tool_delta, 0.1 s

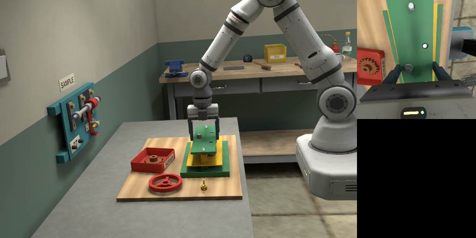R 60 478 1335, 0 100 -1, 99 0 -10, 84. Base. Camera 589, -2 29 96, 100 8 0

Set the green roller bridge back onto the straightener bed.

R499500500499501500490 B500500500
